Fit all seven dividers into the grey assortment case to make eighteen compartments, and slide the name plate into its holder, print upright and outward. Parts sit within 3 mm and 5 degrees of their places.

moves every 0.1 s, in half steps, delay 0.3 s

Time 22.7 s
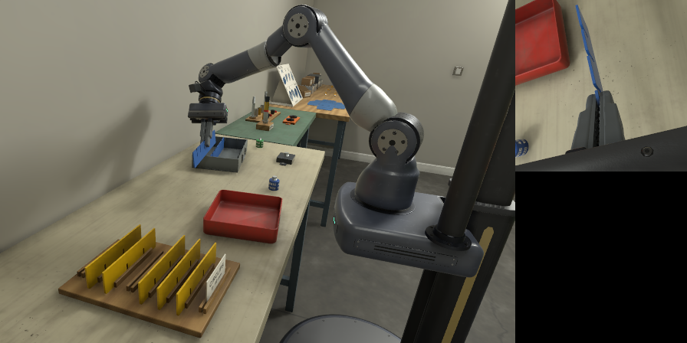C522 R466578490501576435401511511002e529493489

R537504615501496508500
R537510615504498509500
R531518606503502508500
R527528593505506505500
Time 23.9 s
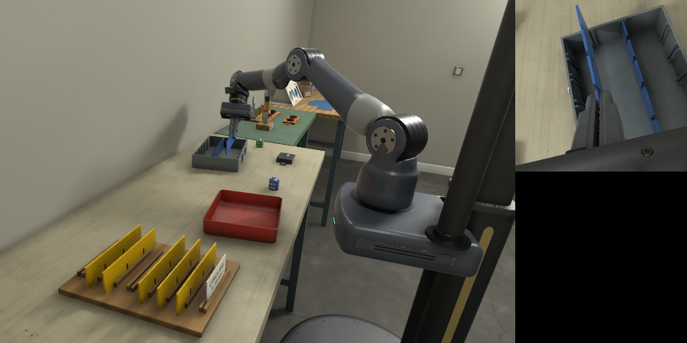C522 R480587540494577436400500510002e536516515

R501498494
R501498492
hold
R500498498
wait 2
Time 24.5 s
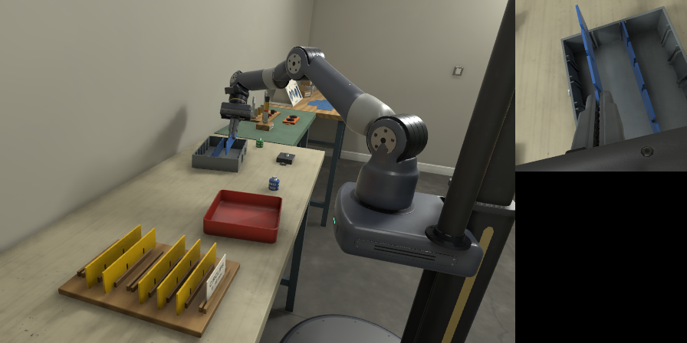C522 R480587540493577436400500510002e536515514

R502500500500500498500
R500504500498500498500
R498508500
R500510500
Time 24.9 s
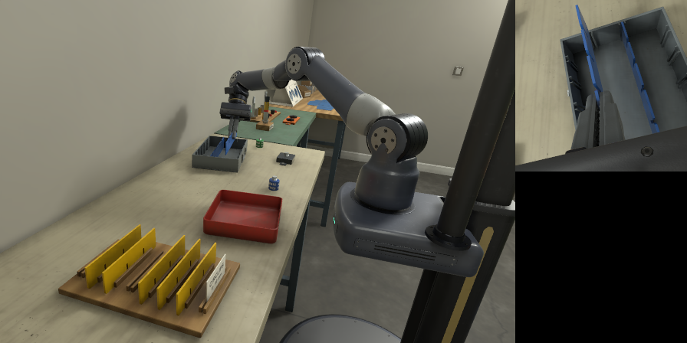C522 R480587540494577436400500510002e535516514

R502510500
R502510500
R502508500
R502508498
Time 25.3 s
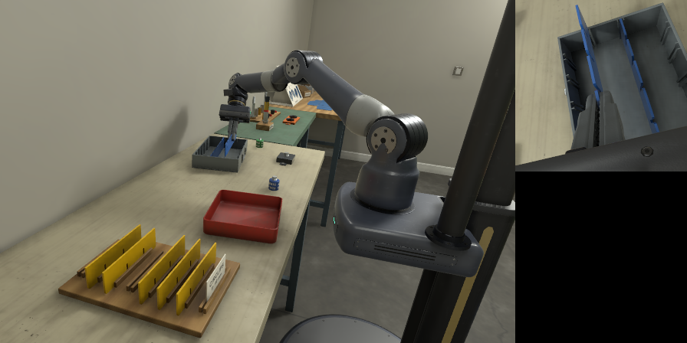C522 R480589540494576435400501510002e535518515

R502510498500500500500
R502512498
R502510500
R502510500
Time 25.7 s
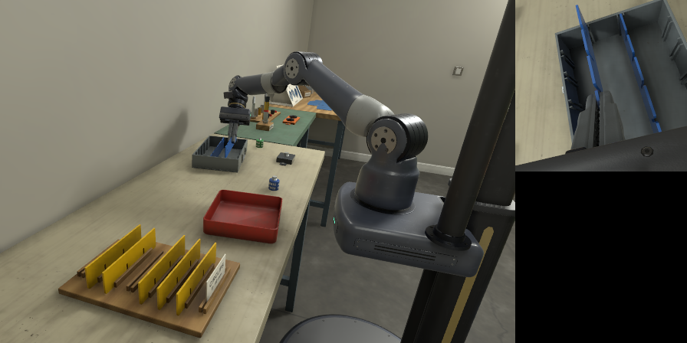C522 R480591540494576435401501510002e535519515

R502508498
R502508498
R502510498
R502510500
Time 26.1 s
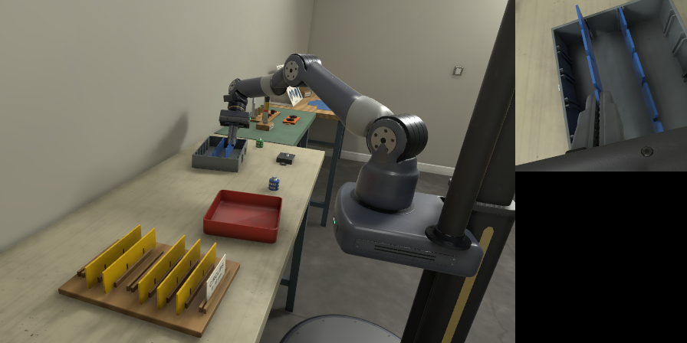C522 R480594540494576435401501510002e534520516

R502510500
R502510498
R502510498
R502508498
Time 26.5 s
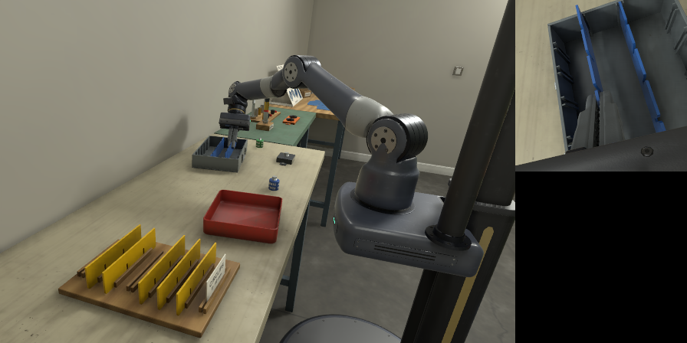C522 R480597540494576435400501510002e534522516

R502508500
R502510498
R502510498
R500506498
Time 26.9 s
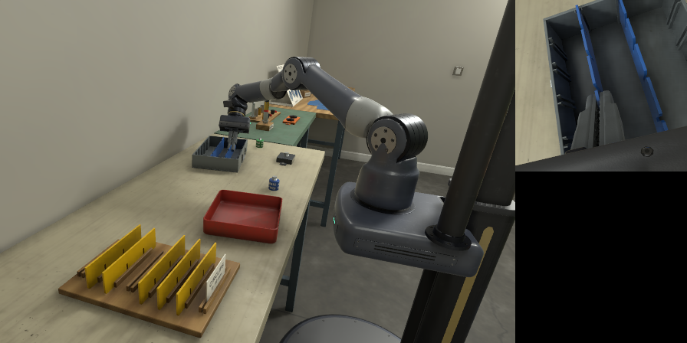C522 R480599540494576435401501510002e534523516

hold
hold
R502498500
hold
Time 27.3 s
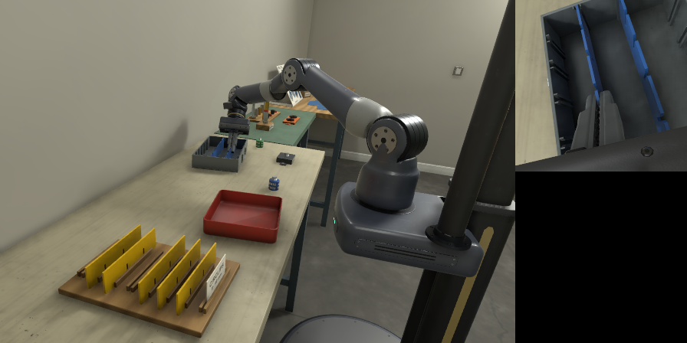C522 R480600540494576435401501510002e534524517

hold
hold
R500498498500500500513
hold
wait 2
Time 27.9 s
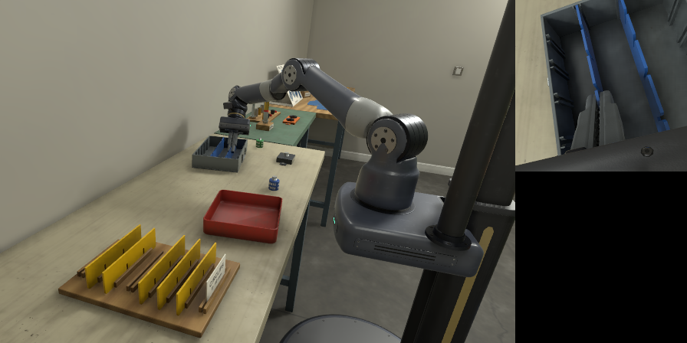C522 R480600540494576435401501510005e534524517

hold
R502480498
R501456496
R497434472502498498500
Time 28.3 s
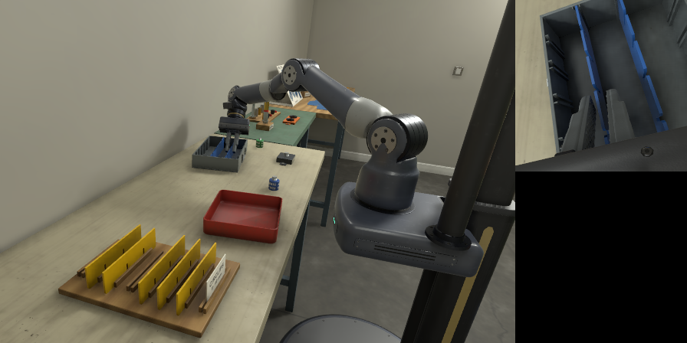C522 R480600540494576435401501510015e533524517

R491426439503496491500
R483436408503498483500
R478462390504500477500
R476480380507498472500
